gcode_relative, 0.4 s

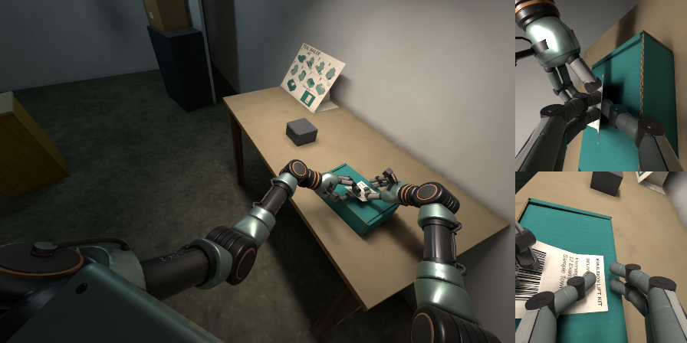R 752 -110 98, 59 48 -65, 79 -53 32, 16, tips 0 -15 144, 12 18 147, -12 18 147. L 681 -57 110, 38 -83 -40, -44 21 -87, 0, tips 0 6 145, 12 -6 146, -12 -6 146. Base. Camera 125 35 685, 63 30 -71, 43 -90 0

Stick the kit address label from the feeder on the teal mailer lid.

T1 G91 G1 X0.0 Y0.0 Z0.0 A0.0 B0.0 C0.0 S28.4
T1 M100 (thumb) 0.0 -4.1 1.3
T2 G91 G1 X-0.6 Y0.7 Z2.2
T2 M100 (thumb) 0.0 9.7 4.8
T2 M100 (index) 0.0 -8.6 3.8
T2 M100 (middle) 0.0 -8.6 3.6
